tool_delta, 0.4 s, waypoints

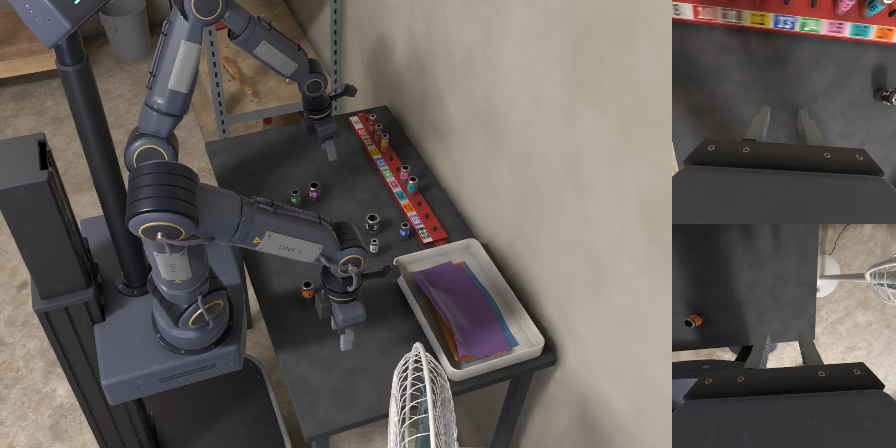R 8 1057 784, 0 100 0, 32 0 -95, 40. L -20 1124 1396, 18 98 6, 33 0 -94, 40. Base. Camera 1225, 0 70 71, 100 0 0

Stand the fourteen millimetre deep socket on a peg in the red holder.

R500500500500500500500 L392562493500504500500 B500500500
